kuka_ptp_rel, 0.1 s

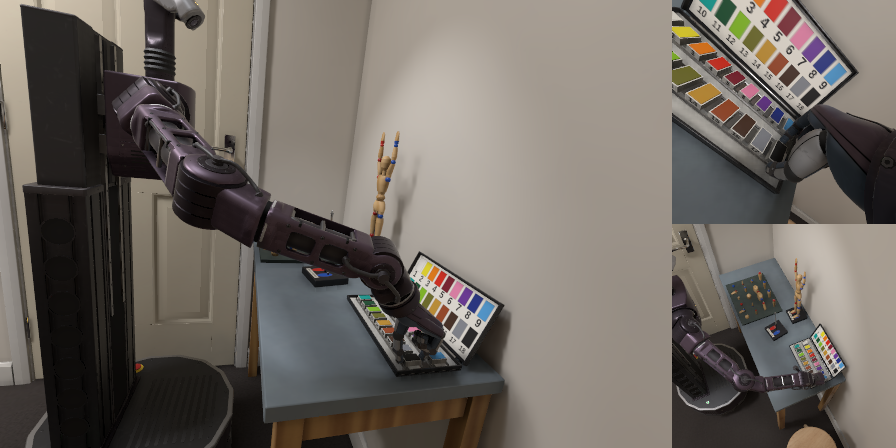R joints 47 59 -55 53 85 -39 -17, 554 -471 20, 1 0 -100, 100 2 1, 19, tips 13 17 105, 13 59 106, 6 38 52, -9 36 47, -18 35 43. Torso joints 593. Base. Camera 265 -883 345, 28 93 -22, 96 -26 12

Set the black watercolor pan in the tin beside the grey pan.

PTP_REL {A1 -0.29, A2 1.39, A3 -0.07, A4 2.34, A5 -0.58, A6 -0.23, A7 1.72}
GRIP(28.0)
SET_middle({middle_x 0.0, middle_y 0.0, middle_z 3.0})
